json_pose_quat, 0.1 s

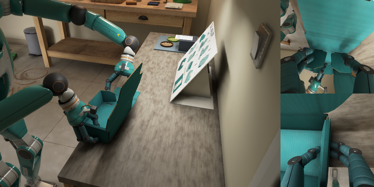R 561 -67 820, 41 9 -91, 1 -100 -9, 21, tips 0 -25 145, 12 14 145, -12 12 141. L 569 181 837, -6 -64 -77, 100 -1 -7, 72, tips 0 45 146, 12 -43 146, -12 -44 147. Base. Camera 837 -563 1383, -18 80 -57, 97 24 2
{"right": {"position": [0.561, -0.067, 0.820], "rotation": [0.045, -0.977, 0.005, -0.209], "gripper": 0.021, "thumb": [0.000, -0.025, 0.145], "index": [0.012, 0.014, 0.145], "middle": [-0.012, 0.012, 0.141]}, "left": {"position": [0.569, 0.181, 0.837], "rotation": [0.214, 0.660, 0.670, -0.265], "gripper": 0.072, "thumb": [0.000, 0.045, 0.146], "index": [0.012, -0.043, 0.146], "middle": [-0.012, -0.044, 0.147]}, "base": [0.000, 0.000, 0.000]}

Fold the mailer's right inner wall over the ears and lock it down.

{"right": {"position": [0.561, -0.065, 0.822], "rotation": [0.044, -0.977, 0.009, -0.209], "gripper": 0.020, "thumb": [0.000, -0.024, 0.145], "index": [0.012, 0.015, 0.144], "middle": [-0.012, 0.011, 0.141]}, "left": {"position": [0.576, 0.179, 0.828], "rotation": [0.209, 0.674, 0.655, -0.269], "thumb": [0.000, 0.045, 0.145], "index": [0.012, -0.044, 0.146], "middle": [-0.012, -0.044, 0.146]}}
